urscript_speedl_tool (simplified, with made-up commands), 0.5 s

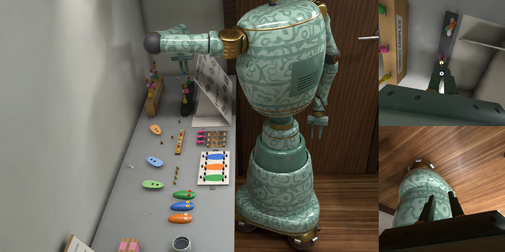R 577 1396 1809, -13 93 -35, 93 -1 -36, 30. L -127 892 1802, 0 100 -1, 99 0 -10, 11. Base. Camera 1866, -6 56 82, 99 11 0

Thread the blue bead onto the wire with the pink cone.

right: speedl(in_tool([0.000, 0.000, 0.000, 0.00, 0.00, 0.00]), a=5)
right: rq_move(185)
left: speedl(in_tool([-0.006, 0.001, 0.015, 0.00, 0.00, 0.00]), a=5)
left: rq_move(255)
set_base([0.000, 0.000, 0.000])
